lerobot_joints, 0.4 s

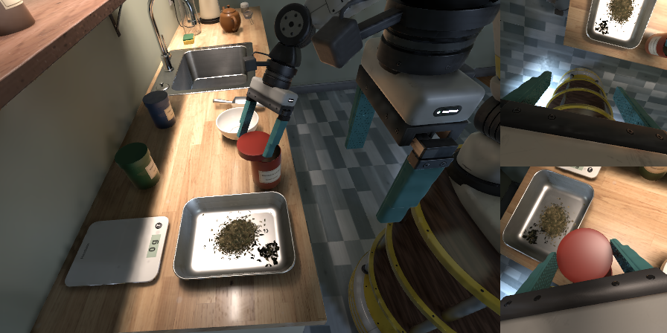R joints -5 23 -16 95 28 44 -65, 693 -178 1080, 40 30 -87, 60 -80 0, 91. L joints -16 14 1 79 -9 90 17, 546 83 1242, 0 0 -100, 0 -100 0, 110. Camera 685 286 1487, 4 -68 -73, -100 3 -9
{"right_j1.pos": -4.9, "right_j2.pos": 22.5, "right_j3.pos": -16.4, "right_j4.pos": 95.0, "right_j5.pos": 28.0, "right_j6.pos": 44.1, "right_j7.pos": -65.0, "right_grip.pos": 83, "left_j1.pos": -15.9, "left_j2.pos": 14.0, "left_j3.pos": 0.8, "left_j4.pos": 78.8, "left_j5.pos": -9.0, "left_j6.pos": 89.8, "left_j7.pos": 16.8, "left_grip.pos": 100}

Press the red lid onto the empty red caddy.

{"right_j1.pos": -7.9, "right_j2.pos": 24.6, "right_j3.pos": -19.5, "right_j4.pos": 92.4, "right_j5.pos": 21.7, "right_j6.pos": 48.3, "right_j7.pos": -59.5, "right_grip.pos": 74, "left_j1.pos": -15.9, "left_j2.pos": 14.0, "left_j3.pos": 0.8, "left_j4.pos": 78.7, "left_j5.pos": -9.0, "left_j6.pos": 89.8, "left_j7.pos": 16.8, "left_grip.pos": 100}
